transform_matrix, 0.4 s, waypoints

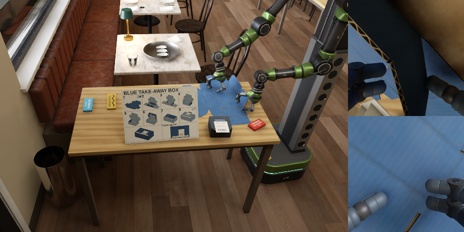R 607 -85 9, 30 7 -95, 62 -77 14, 43, tips 0 -31 129, 12 30 130, -12 30 131. L 505 142 32, 54 -25 -80, -40 76 -51, 44, tips 0 31 130, 12 -30 130, -12 -30 130. Base. Camera 1266 1472 1173, -18 -74 -65, -98 21 3
right matrix: 0.722 0.623 0.302 0.607 0.635 -0.770 0.069 -0.085 0.275 0.142 -0.951 0.009; gripper: 0.043; thumb: 0.000 -0.031 0.129; index: 0.012 0.030 0.130; middle: -0.012 0.030 0.131
left matrix: -0.738 -0.402 0.542 0.505 -0.598 0.762 -0.248 0.142 -0.313 -0.507 -0.803 0.032; gripper: 0.044; thumb: 0.000 0.031 0.130; index: 0.012 -0.030 0.130; middle: -0.012 -0.030 0.130
base: 0.000 0.000 0.000

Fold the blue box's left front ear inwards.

right matrix: 0.720 0.624 0.306 0.599 0.643 -0.765 0.046 -0.086 0.262 0.163 -0.951 -0.007; gripper: 0.060; thumb: 0.000 -0.048 0.135; index: 0.012 0.030 0.131
left matrix: -0.925 -0.124 0.360 0.521 -0.254 0.905 -0.342 0.077 -0.284 -0.407 -0.868 0.039; thumb: 0.000 0.031 0.129; middle: -0.012 -0.030 0.131
